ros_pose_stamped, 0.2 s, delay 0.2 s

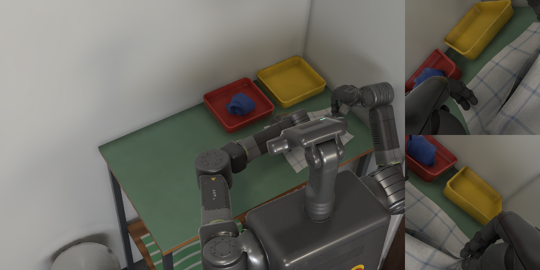R 482 -428 62, 10 1 -99, 99 8 10, 0, tips 15 37 125, 24 48 125, 6 49 125, -10 43 56, -22 42 51. L 481 -243 30, 1 0 -100, -97 25 -1, 55, tips 15 -12 125, 24 -82 126, 6 -82 125, -10 -40 66, -22 -39 60. Base. Camera -581 574 1588, 58 -29 -76, -45 -89 -1
right_pose: {position: {x: 0.4816, y: -0.4284, z: 0.0616}, orientation: {x: 0.677, y: 0.734, z: 0.039, w: 0.035}}
right_gripper: {position: 0.0000}
right_thumb: {thumb_x: 0.0149, thumb_y: 0.0373, thumb_z: 0.1245}
right_index: {index_x: 0.0237, index_y: 0.0480, index_z: 0.1250}
right_middle: {middle_x: 0.0058, middle_y: 0.0486, middle_z: 0.1248}
right_ring: {ring_x: -0.0101, ring_y: 0.0428, ring_z: 0.0558}
right_little: {little_x: -0.0219, little_y: 0.0417, little_z: 0.0507}
left_pose: {position: {x: 0.4809, y: -0.2426, z: 0.0301}, orientation: {x: -0.611, y: 0.792, z: -0.002, w: 0.004}}
left_gripper: {position: 0.0546}
left_thumb: {thumb_x: 0.0148, thumb_y: -0.0120, thumb_z: 0.1247}
left_index: {index_x: 0.0236, index_y: -0.0815, index_z: 0.1257}
left_middle: {middle_x: 0.0060, middle_y: -0.0816, middle_z: 0.1253}
left_ring: {ring_x: -0.0099, ring_y: -0.0405, ring_z: 0.0662}
left_little: {little_x: -0.0215, little_y: -0.0388, little_z: 0.0597}
base: {forward: 0.0000, left: 0.0000, turn_left: 0.000}

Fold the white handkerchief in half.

right_pose: {position: {x: 0.4816, y: -0.4285, z: 0.0615}, orientation: {x: 0.677, y: 0.734, z: 0.039, w: 0.035}}
right_thumb: {thumb_x: 0.0214, thumb_y: 0.0797, thumb_z: 0.0999}
right_index: {index_x: 0.0169, index_y: 0.0280, index_z: 0.1142}
right_middle: {middle_x: 0.0041, middle_y: 0.0296, middle_z: 0.1123}
right_ring: {ring_x: -0.0102, ring_y: 0.0430, ring_z: 0.0556}
right_little: {little_x: -0.0215, little_y: 0.0417, little_z: 0.0506}
left_pose: {position: {x: 0.4807, y: -0.2428, z: 0.0128}, orientation: {x: -0.612, y: 0.791, z: -0.003, w: 0.004}}
left_thumb: {thumb_x: 0.0147, thumb_y: -0.0125, thumb_z: 0.1249}
left_index: {index_x: 0.0238, index_y: -0.0808, index_z: 0.1262}
left_middle: {middle_x: 0.0058, middle_y: -0.0822, middle_z: 0.1252}
left_ring: {ring_x: -0.0099, ring_y: -0.0404, ring_z: 0.0655}
left_little: {little_x: -0.0211, little_y: -0.0389, little_z: 0.0591}
base: {forward: 0.0000, left: 0.0002, turn_left: 0.000}
